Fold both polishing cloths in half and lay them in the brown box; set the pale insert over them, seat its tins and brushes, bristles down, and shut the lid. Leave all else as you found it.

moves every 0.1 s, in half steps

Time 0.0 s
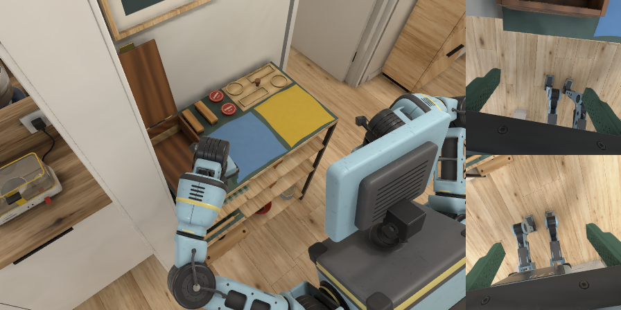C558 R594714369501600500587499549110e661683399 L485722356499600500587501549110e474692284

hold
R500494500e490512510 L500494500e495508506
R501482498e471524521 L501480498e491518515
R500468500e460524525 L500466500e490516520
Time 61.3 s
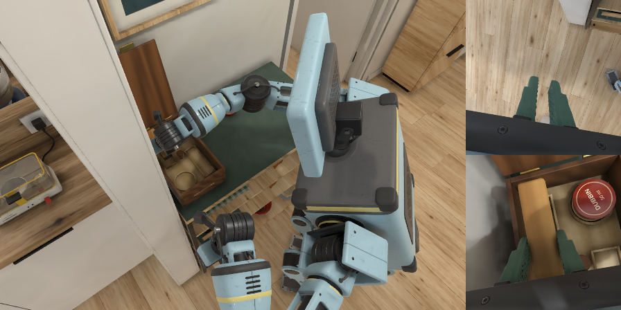C558 R433741409469586541580500561035e515694429 L481722302468594490576533556016e515691235

R502514501
R500530503
R500542503
R500544500
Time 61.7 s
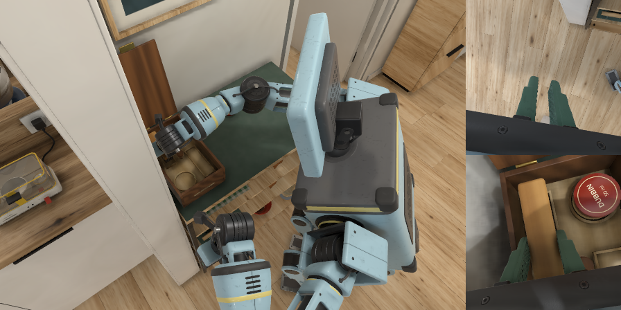C558 R434746410469586541580500561035e515697430 L481722302468594490576533556016e515691235

R500538500
R500526500
R500514500
hold
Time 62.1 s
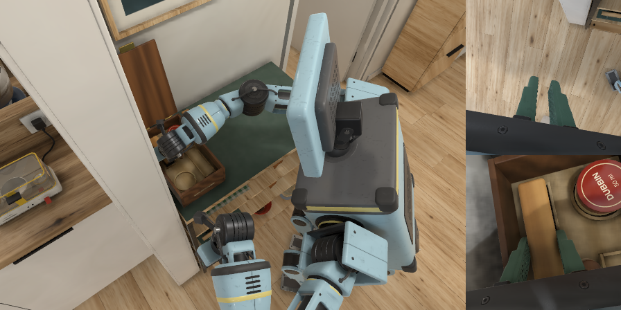C558 R434753410469586541579500561035e515700430 L481722302468594490576533556016e515691235

R500500500500502500500
hold
hold
R500500500500500500510
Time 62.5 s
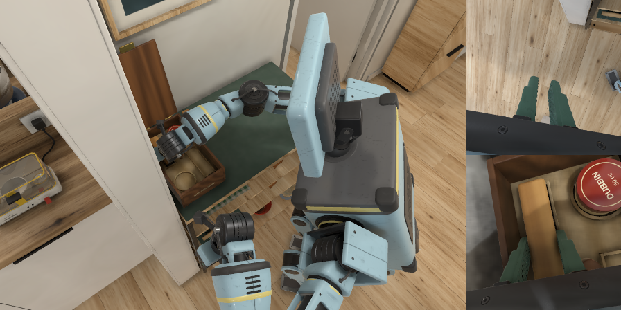C558 R434753410469586541580500560035e515700430 L481722302468594490576533556016e515691235

R500500500500500500506
hold
hold
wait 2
R501478498
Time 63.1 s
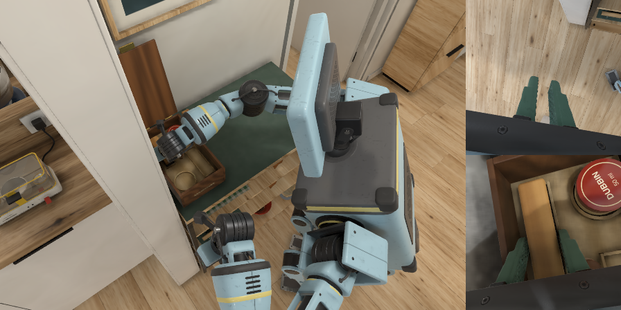C558 R434753410469586541580500560041e515700430 L481722302468594490576533556016e515691235

R503452500500500500503
R506424502497502500500
R514414508493506499512
R527430524486514499500
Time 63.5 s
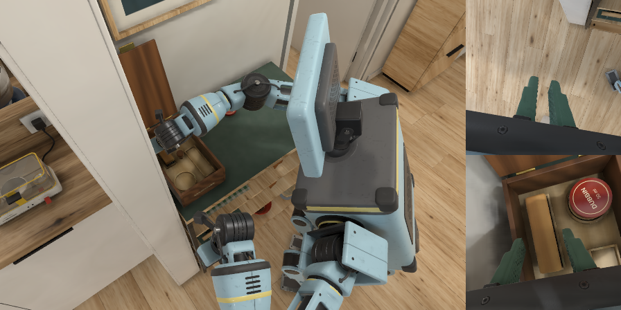C558 R435738410470587540581502558054e516692431 L481722302468594490576533556016e515691235

R540462539478522498512
R544488547476526499500
R545504550474526498510
R546510548474526498500
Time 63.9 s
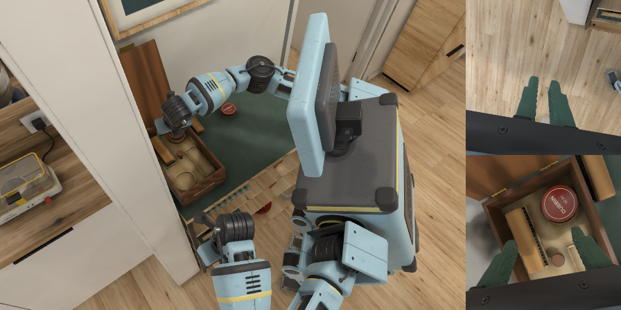C558 R444734420477593529590510542076e520690448 L481722302468594490576532556016e515691235

R546512548474528498508
R546512551474528498500
R549512554474526498506
R553514556474526498500
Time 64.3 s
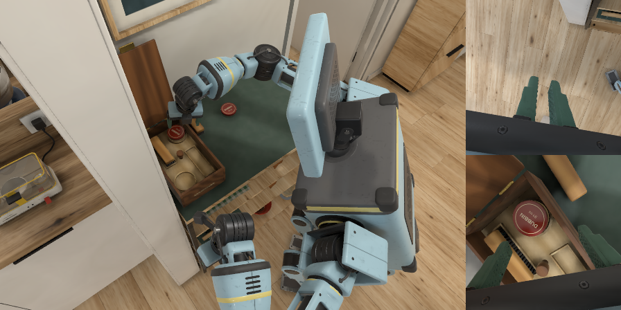C558 R455736431482597514597515520090e527693466 L481722302468594490576532556016e515691235

R553516559472526496503
R555518563472526496500
R556520564474526498500
R560520567474526498500
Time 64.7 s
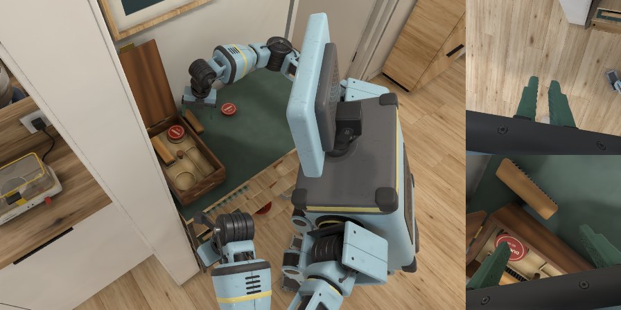C558 R467740444485599498599515497093e541699484 L481722302468594490576532556016e515691235

R561520568474526498500
R563522569474526498500
R563524572474526498500e594520555
R563524572474526498500
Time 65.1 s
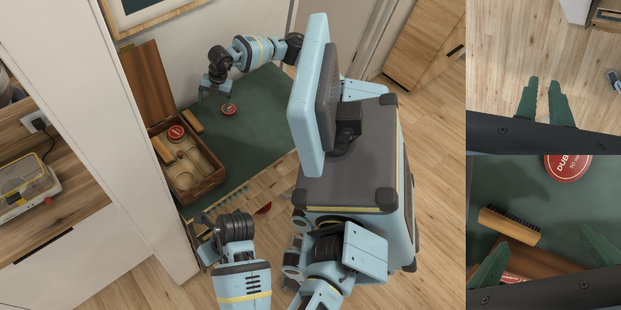C558 R479744458484597483597512477093e560705498 L481722302468594490576532556016e516691235

R561522571474526498500
R561524571475526496500
R557524567477524497500
R540528546483518499500
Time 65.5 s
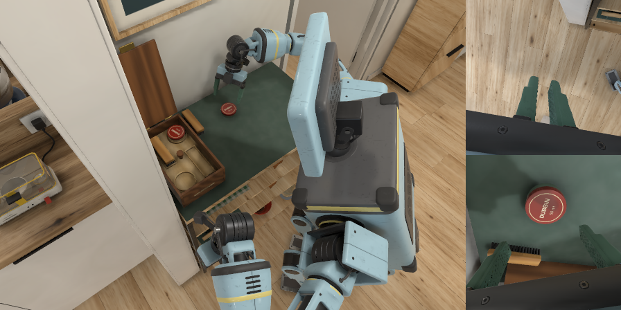C558 R492749473481593469590504457093e580709505 L481722302468594490576532556016e516691235

R523532526488512499500
R508522509
hold
R498500499500500500500
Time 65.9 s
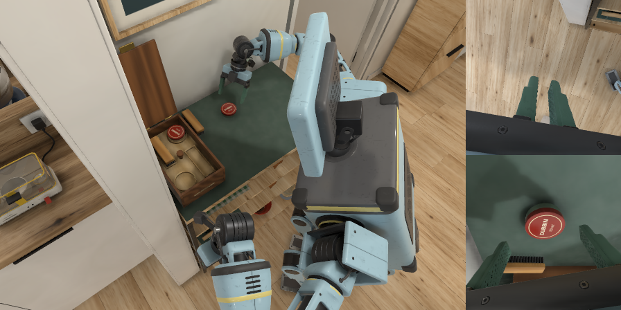C558 R497755478479591463587500450093e585710506 L481722302468594490576533556016e516691235

R500500500
R501502498
R498514493
R494526488
R492540481499502502500
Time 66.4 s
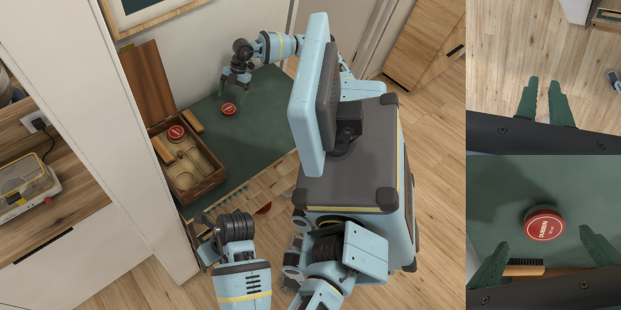C558 R496757477479591463587500450093e585711506 L481722302468594489576533556016e516691235

R490550477
R490544480
R493532487
R495516494
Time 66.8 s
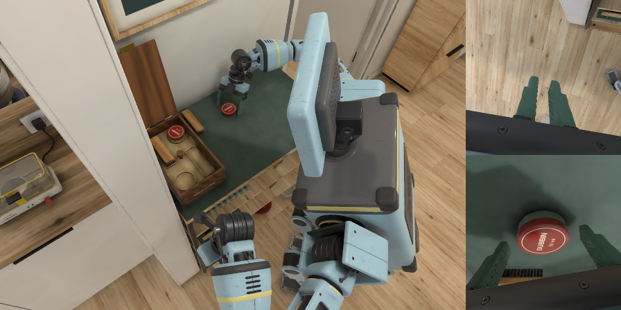C558 R494767473478590463586500449093e583714505 L481722302468594489576533556016e515691235

R500506497
hold
R500500500500500500460
R500500500500500500460
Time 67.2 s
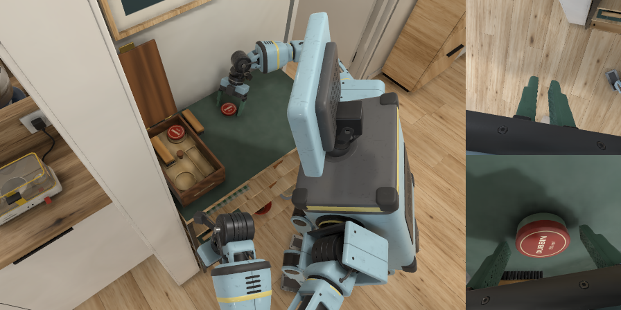C558 R494767472478590463586500449093e583714505 L481722302467594490576533556016e515691235

R500500500500500500460
R500500500500500500460
R500500500500500500490
R500500500500500500490
R500500500500500500490
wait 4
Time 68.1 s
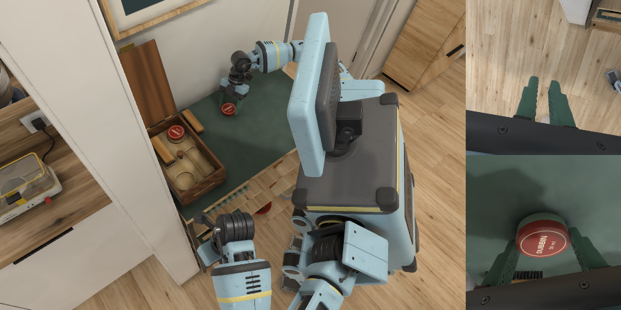C558 R494767472478590463586500449066e583714505 L481722302468594489576533556016e516691235

R501478498e502488501
R503456492e499480502
R491438473
R474430452
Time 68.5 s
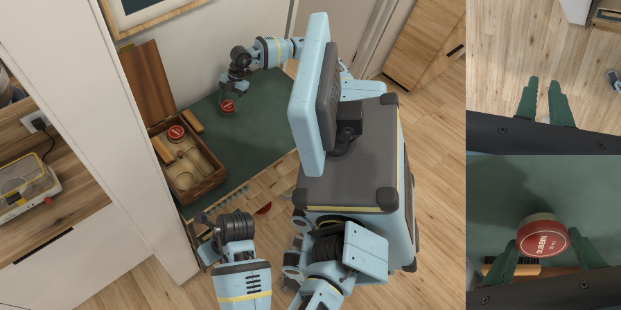C558 R494759470478590463586500449066e582711505 L481722302468594489576533556016e515691235

R458436434500498500500
R448452424
R443458423
R443456420e419482467
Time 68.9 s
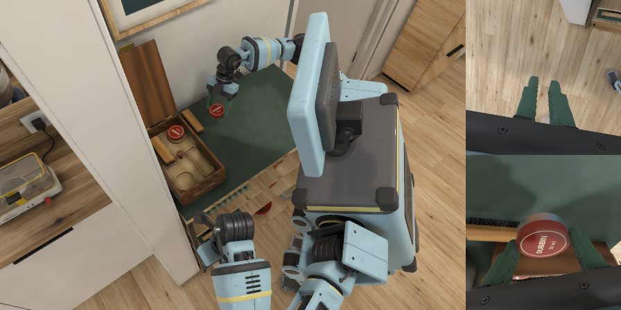C558 R481746452479590463586500450066e567709501 L481722302468594489576533556016e515691235

R444458419500498500500e424476464
R448460417
R451466413500498500500
R453472410500496500500
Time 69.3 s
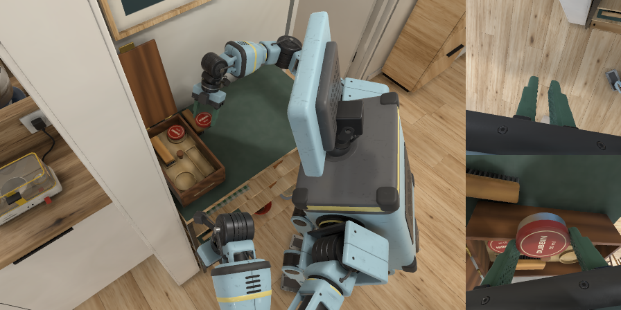C558 R470738433480591463587500451066e550705491 L481722302468594489576533556016e516691235

R457476406
R462480402499496502500
R466488400499494502500
R470494398499494502500e445486437
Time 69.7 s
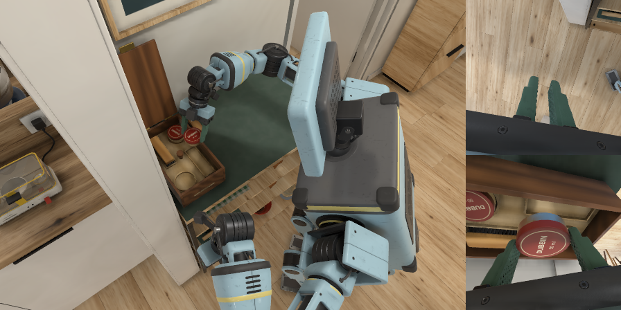C558 R462735411481590462589500455066e535702478 L481722302468594489576533556016e516691235

R476500398502494501500
R479502397502494501500
R479506397499492502500
R480514406
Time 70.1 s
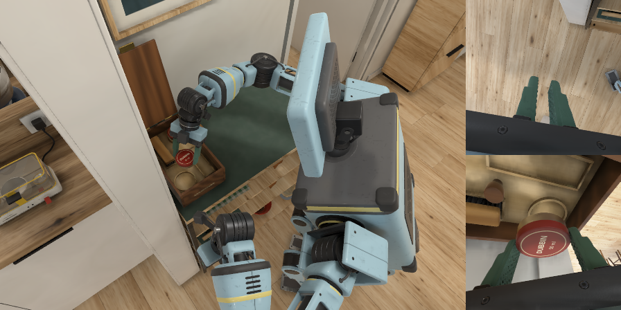C558 R457736389483590461591500460066e524700463 L481722302467594489576533556016e515691235

R486526433500496500500
R491532463
R495522486
hold
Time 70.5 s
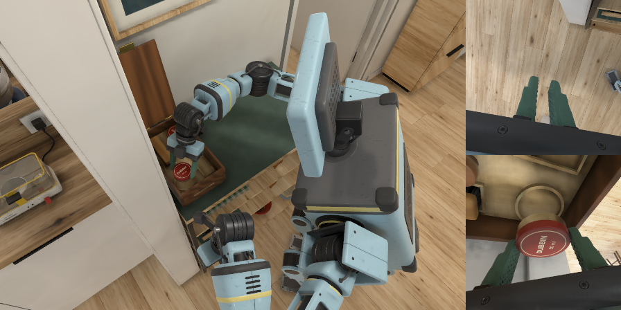C558 R455741381483591461592500461066e520703455 L481722302468594489576533556016e515691235

hold
hold
R501518498
R501538498
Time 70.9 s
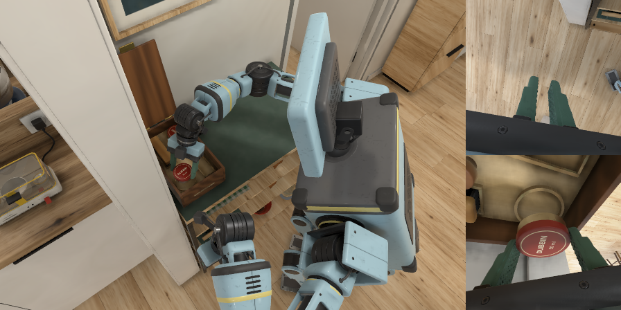C558 R455744381483591461592500461066e521703455 L481722302467594490576533556016e515691235

R501550498
R500550500
R500540500
R500526500
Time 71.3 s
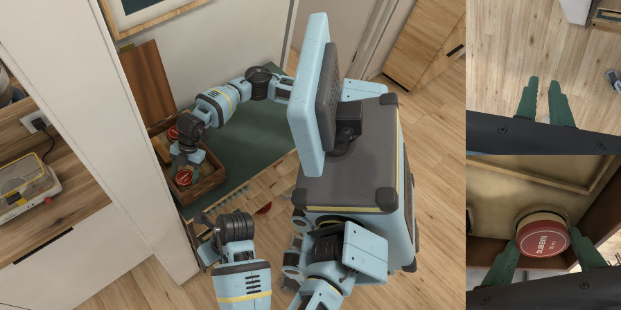C558 R455753381483591461592500461066e521709455 L481722302468594490576533556016e515691235

R500512500
hold
hold
R500500500500500500510
R500500500500500500507
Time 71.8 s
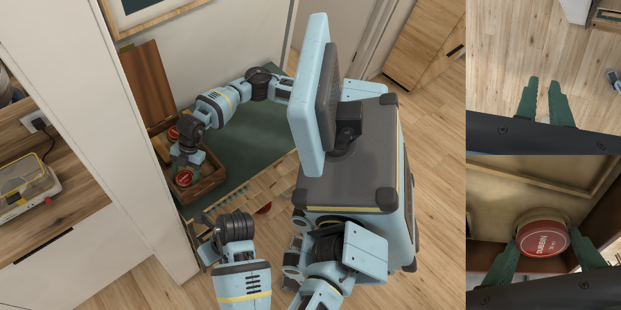C558 R455754381483591461592500461072e521710456 L481722302468594490576533556016e515691235

hold
hold
hold
hold
R501478498
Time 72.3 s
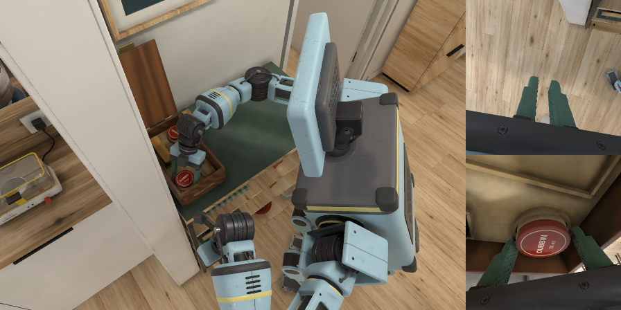C558 R455754381483591461592500461073e521710456 L481722302468594490576533556016e515691235

R504452501
R507426511502496501500
R512414527504490501495
R520438556509480502500
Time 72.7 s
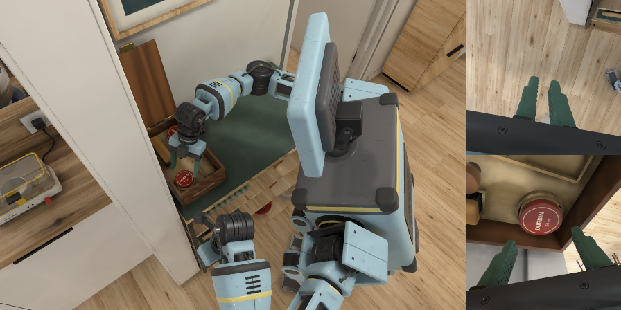C558 R457740384484591462593502464071e521702457 L481722302468594490576533556016e515691235

R523476584515470504494
R525500598516466505500
R524510600515466504497e536498558
R524514600515466504500e535496553
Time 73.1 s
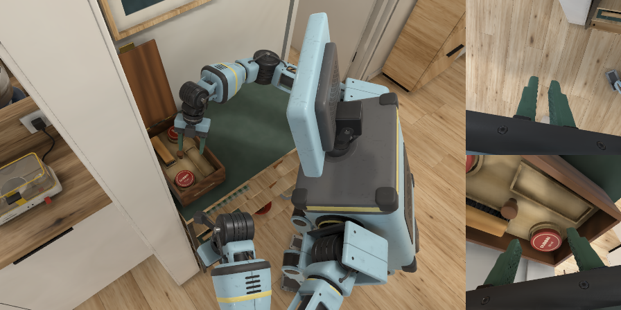C558 R462738404489594468599508488062e528700468 L481722302468594490576532556016e515692235

R525512598516466505496
R524510600516466505500
R522518598516468505497
R519514596516468505500
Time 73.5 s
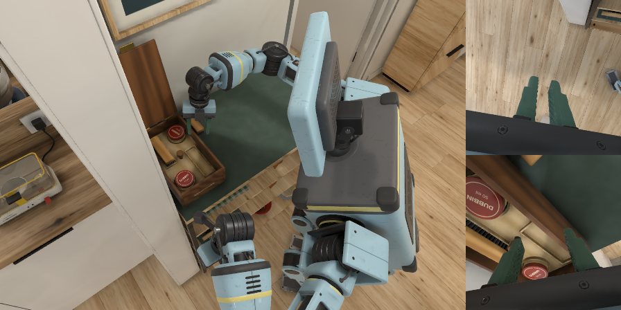C558 R467740426492597477598512514055e536701479 L481722302468594489576533556016e516691235

R515516595518466504500
R504518586516466505500
R491522579516466505497
R468532564516466505500
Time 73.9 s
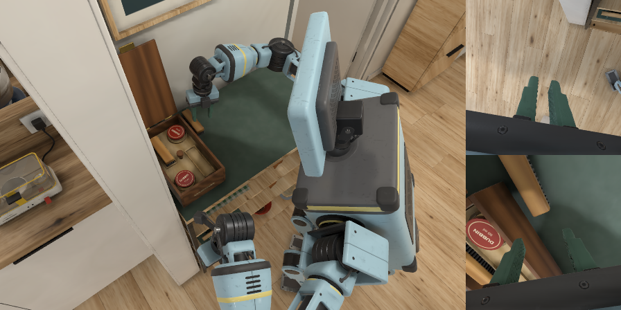C558 R469744443493599486592512537052e541702485 L481722302467594490576533556016e516691235

R449538546515470504500
R453542527512478504500
R467540513508486503500
R484526505
